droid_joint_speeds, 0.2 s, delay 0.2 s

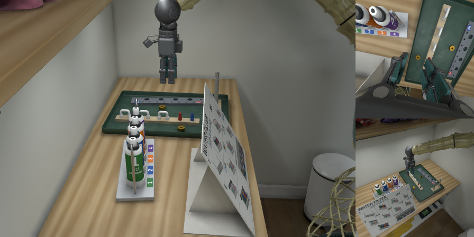R joints 136 24 31 90 -43 -64 42, 819 -208 1048, 0 0 -100, -17 -98 0, 42. Torso joints 597. Base. Camera 815 1047 1557, -2 -88 -48, -100 2 0

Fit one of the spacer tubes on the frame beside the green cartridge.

[0.30, 0.31, -0.24, 0.42, -0.16, 0.08, -0.01, 0.63, -0.009, 0.000, 0.000, 0.00]
